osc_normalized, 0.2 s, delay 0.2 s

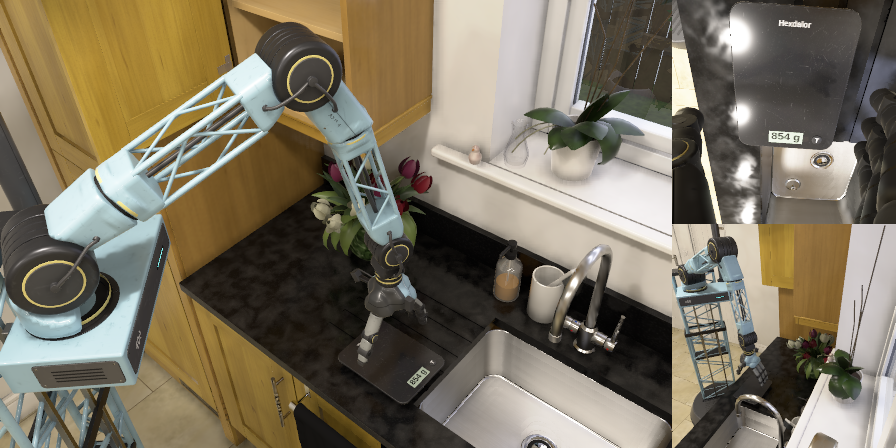R 614 228 133, -2 -2 -100, 70 71 -3, 152, tips 0 -92 176, 30 90 178, 0 90 178, -30 90 178. Camera 546 -774 1314, -2 77 -64, 100 -3 -8

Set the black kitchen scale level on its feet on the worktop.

[0.000, 0.000, 0.000, 0.000, 0.000, 0.000, -1.00, 0.000, 0.000, 0.000, 0.000, 0.000, 0.000, 0.000, 0.000, 0.000, 0.000, 0.000, 0.000]
